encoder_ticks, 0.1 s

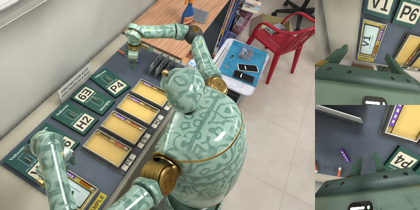R joints 127 50 -102 94 -114 111 -21, 580 -283 887, 0 0 -100, -47 88 0, 34. L joints 165 78 -120 114 164 -139 90, 432 402 978, -1 1 -100, 0 -100 -1, 110. Torso joints 145. Base. Camera 31 617 1898, 24 -58 -78, -86 -50 11
3493,2612,889,3117,748,3313,1808,34,3921,2931,686,3347,3915,462,3076,110,145,0,0,2048

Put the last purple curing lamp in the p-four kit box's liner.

3494,2630,862,3042,744,3305,1681,34,3921,2931,685,3347,3915,462,3076,110,145,0,0,2048
